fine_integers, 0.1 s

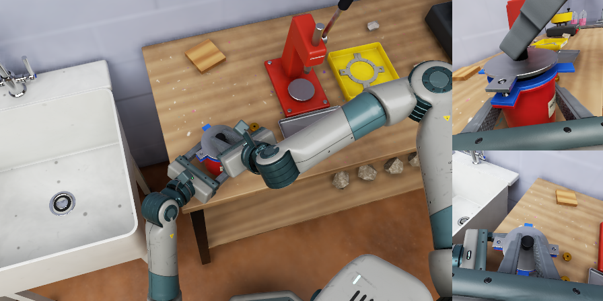R 560 131 138, 64 38 -67, 51 -86 0, 24. L 577 115 43, 69 -67 -26, -70 -72 0, 89. Base. Camera 75 168 1055, 44 -5 -90, -9 -100 1
55963,13075,13816,-25953,-7070,-11511,2450,57684,11542,4281,20201,-8194,15561,8874,0,0,0

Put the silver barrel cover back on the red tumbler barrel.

55882,13025,13515,-25950,-7072,-11517,0,57670,11534,4298,20229,-8181,15513,7883,-2,5,0
